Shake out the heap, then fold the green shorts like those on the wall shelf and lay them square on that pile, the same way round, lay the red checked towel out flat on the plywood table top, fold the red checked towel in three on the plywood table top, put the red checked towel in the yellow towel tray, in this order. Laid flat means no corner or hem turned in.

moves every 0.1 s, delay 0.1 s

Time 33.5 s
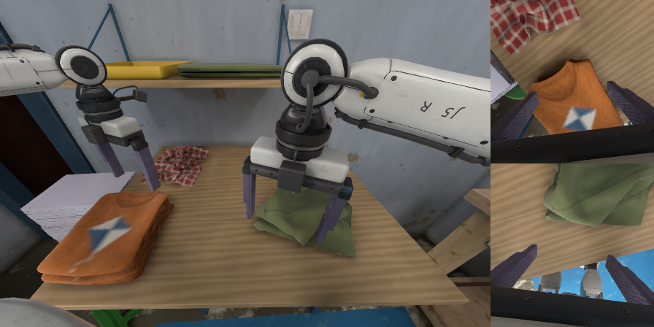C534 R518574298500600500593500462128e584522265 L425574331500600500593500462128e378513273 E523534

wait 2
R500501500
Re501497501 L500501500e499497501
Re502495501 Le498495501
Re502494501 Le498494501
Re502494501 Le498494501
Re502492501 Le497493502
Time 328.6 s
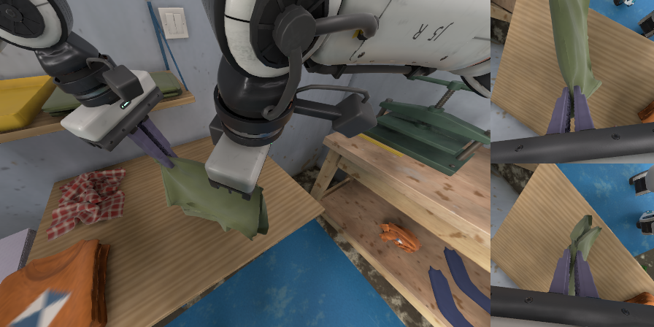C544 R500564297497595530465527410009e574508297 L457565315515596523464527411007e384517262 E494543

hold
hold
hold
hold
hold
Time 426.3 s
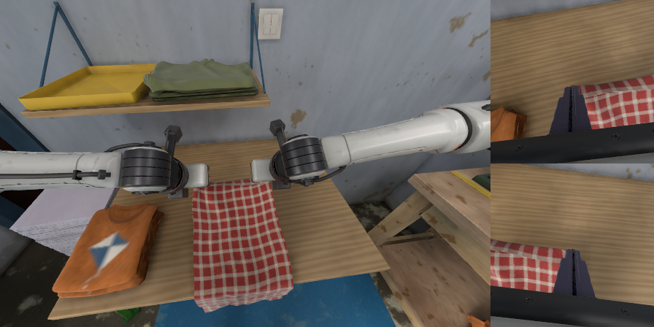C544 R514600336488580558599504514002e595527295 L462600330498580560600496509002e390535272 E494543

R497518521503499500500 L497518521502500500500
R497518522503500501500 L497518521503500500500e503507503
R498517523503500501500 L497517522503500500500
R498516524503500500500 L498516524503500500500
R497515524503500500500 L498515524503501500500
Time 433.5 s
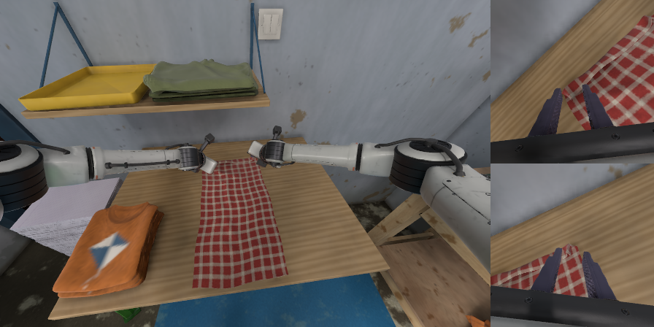C544 R512624388486569571587542476039e581553301 L456624382498569572587537467038e411544285 E494543

R502500497497510511500 L504499496499513511500
R500500498496508510500 L505500498499513511500
R499501498496507509500 L505501499499514511500
R499501499496507509500 L506501500499514511500e506491503
R499501500496507508497 L505501501500514511497e507490502
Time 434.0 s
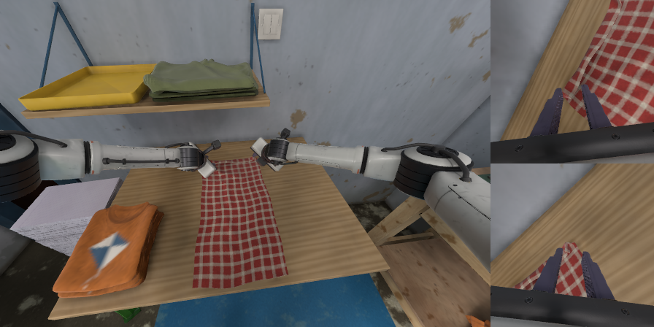C544 R513624387485571569573555459036e583556299 L459624380500570571568552448035e412540286 E494543

R499501500496507508500 L506501501500514511500e504495501
R498502500496507509500 L505502500499514511500e500502500
R498501500496507509500 L505500500499514510500e499504500
R498502499496507509500 L505502500499514510500e500503500
R498501500497507509500 L506502501499514511500e504499501
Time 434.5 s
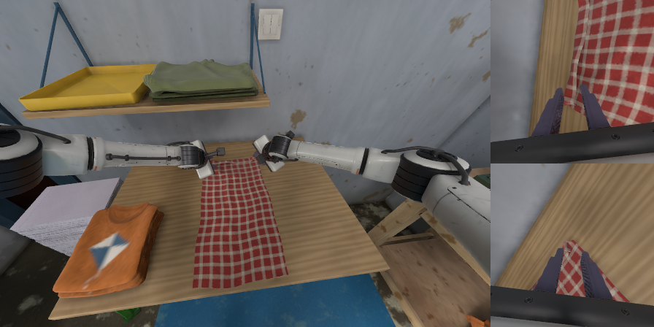C544 R512625386482574565555562444033e583557299 L462624380505572569536563432032e413538286 E494543

R499501500497507509500 L506501500499514511500e504498501
R499501500496507509500 L506501500500514511500e504498501
R499502500496507508497 L506502501500514511497e506500502
R498503502496506507500 L506503503499514510500e508500503
R497505504495506507500 L505505505498512509500e509504503
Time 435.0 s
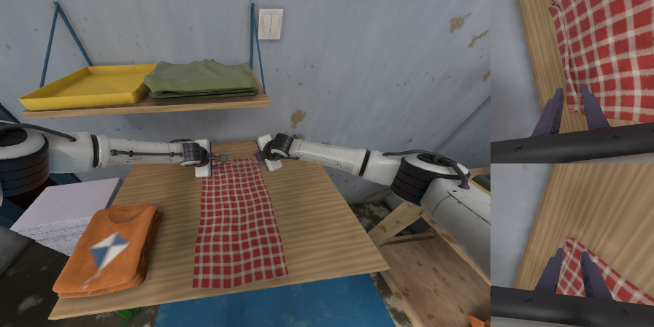C543 R512625386478575562536566434033e584559298 L465625381508574566503566425032e416538287 E494543

R496507506494504503500 L504508507495507506500e512509503
R497509506494501499500 L504511506493502503500
R497507507495500498500 L504508507495500501500
R498506505 L503507506497500500500
R498503503 L502504504
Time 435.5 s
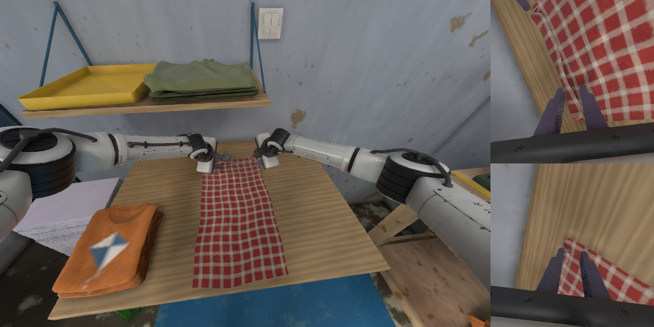C544 R510628389478580556529560426030e577560300 L467629384508580559489560421029e423542289 E494543

hold
hold
hold
R501501501 L499500501
R500501503499499500500 L499501502
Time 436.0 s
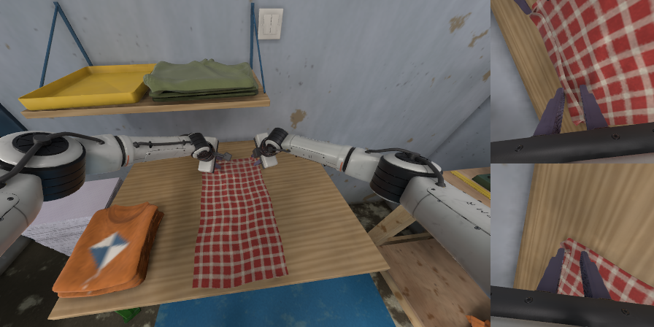C544 R509630390479581555529559425030e575560300 L468630385509581558489559420029e424543289 E494543

R499502504 L500502504
R500502505 L500502505
R500502505 L500501506
R499502506 L500501507501500501500
R499502507501501500500 L499501507
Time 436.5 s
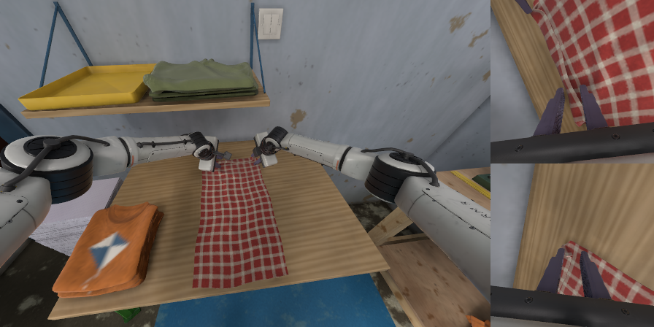C544 R509631393478581554530558425030e573560300 L468631388508581558489559420029e426545290 E494543

R500501508502501500500 L499501508502499500500
R500500508502501500500 L499500508
R499500508 L499500508502499500500
R499500508502501501500 L499500509502499500500
R499499508 L500500508502499499500
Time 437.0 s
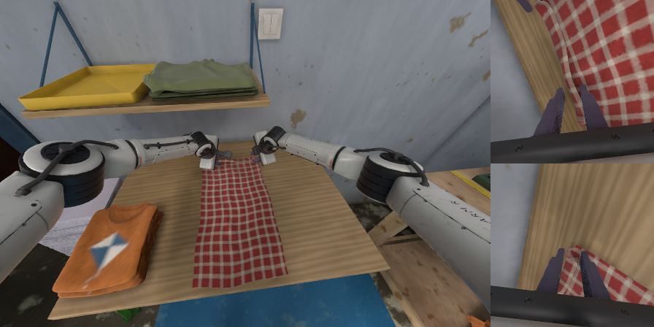C544 R509631396479580556529560425030e569561301 L467631391507579560489561421029e429548290 E494543

R500500507501501500500 L500500507
R499500506501501500500 L499500506501499500500
R499500505 L499500505
R500500503501501500500 L500500503501500500500
R501500502 L500500502
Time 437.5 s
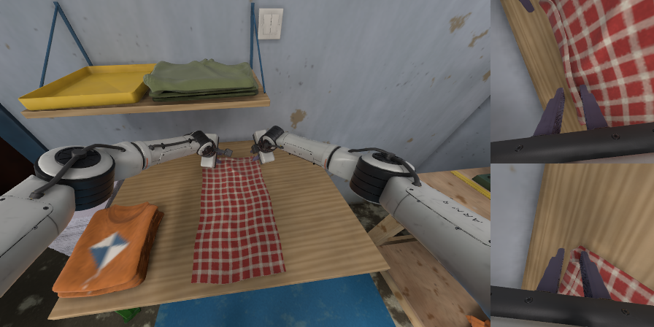C544 R508631400479579558527562426030e565561301 L467631395507578562491562422029e432550290 E494543

hold
hold
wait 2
R499499501 L500500501
R499499502500500501500 L500499502
R499498503501500501500 L500499503501499500500
